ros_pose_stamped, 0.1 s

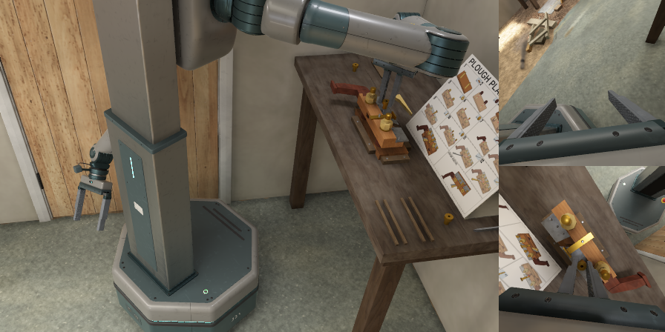R 522 -398 916, 0 1 -100, -19 98 1, 22. L -256 251 392, -56 -31 -77, -17 95 -26, 128. Base. Camera -753 -1030 1845, 53 51 -67, 71 -70 3
right_pose: {position: {x: 0.5219, y: -0.3978, z: 0.9155}, orientation: {x: 0.094, y: -0.996, z: -0.003, w: 0.002}}
right_gripper: {position: 0.0217}
left_pose: {position: {x: -0.2561, y: 0.2514, z: 0.3918}, orientation: {x: 0.042, y: -0.940, z: 0.150, w: 0.303}}
left_gripper: {position: 0.1280}
base: {forward: 0.0000, left: 0.0000, turn_left: 0.000}

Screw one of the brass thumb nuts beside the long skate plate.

right_pose: {position: {x: 0.5214, y: -0.3972, z: 0.9112}, orientation: {x: 0.094, y: -0.996, z: -0.001, w: -0.001}}
right_gripper: {position: 0.0000}
left_pose: {position: {x: -0.2560, y: 0.2515, z: 0.3917}, orientation: {x: 0.042, y: -0.940, z: 0.151, w: 0.303}}
base: {forward: -0.0001, left: 0.0000, turn_left: 0.000}
